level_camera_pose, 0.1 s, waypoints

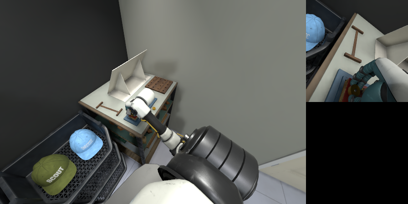R -125 536 411, -1 100 0, -81 -1 59, 15, tips 15 32 124, 24 62 126, 6 62 125, -10 40 62, -21 40 56. Base. Head -46 45. Camera 603, 1 72 70, 100 -1 0
R469634353499600500419499559015t500500500i500500500m500500500r500500500l500500500 B500500500 E500500

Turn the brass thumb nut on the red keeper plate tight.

R469634353500600501446499584000t503521492i497486495m500491496r500500498l501499499 E505500
